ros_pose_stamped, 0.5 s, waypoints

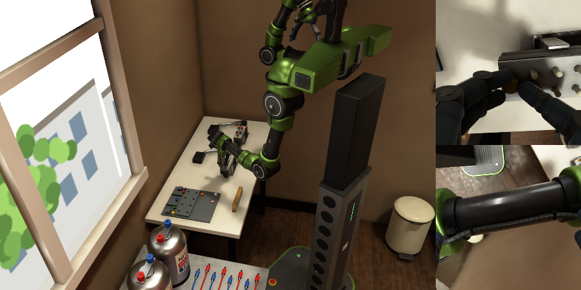R 274 -196 1626, 0 0 -100, 100 0 0, 126, tips 0 -75 146, 12 74 147, -12 74 147. L 524 126 956, -2 3 -100, 31 -95 -4, 9, tips 0 18 144, 12 -5 146, -12 -10 147. Base. Camera -663 1274 2261, 60 -56 -58, -71 -70 -5
right_pose: {position: {x: 0.2740, y: -0.1961, z: 1.6263}, orientation: {x: -0.707, y: -0.707, z: 0.001, w: 0.001}}
right_gripper: {position: 0.1261}
right_thumb: {thumb_x: 0.0000, thumb_y: -0.0748, thumb_z: 0.1456}
right_index: {index_x: 0.0115, index_y: 0.0736, index_z: 0.1467}
right_middle: {middle_x: -0.0115, middle_y: 0.0736, middle_z: 0.1467}
left_pose: {position: {x: 0.5241, y: 0.1255, z: 0.9564}, orientation: {x: -0.988, y: -0.155, z: 0.006, w: 0.018}}
left_gripper: {position: 0.0087}
left_thumb: {thumb_x: 0.0000, thumb_y: 0.0185, thumb_z: 0.1441}
left_index: {index_x: 0.0115, index_y: -0.0051, index_z: 0.1457}
left_middle: {middle_x: -0.0115, middle_y: -0.0096, middle_z: 0.1466}
base: {forward: 0.0000, left: 0.0000, turn_left: 0.000}

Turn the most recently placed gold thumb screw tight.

right_pose: {position: {x: 0.2753, y: -0.1972, z: 1.6259}, orientation: {x: -0.707, y: -0.707, z: 0.001, w: 0.001}}
left_pose: {position: {x: 0.5248, y: 0.1238, z: 0.9537}, orientation: {x: -0.826, y: -0.563, z: 0.007, w: 0.013}}
left_gripper: {position: 0.0024}
left_thumb: {thumb_x: 0.0000, thumb_y: 0.0146, thumb_z: 0.1440}
left_index: {index_x: 0.0115, index_y: -0.0015, index_z: 0.1446}
left_middle: {middle_x: -0.0115, middle_y: -0.0049, middle_z: 0.1450}
base: {forward: 0.0000, left: -0.0001, turn_left: 0.000}
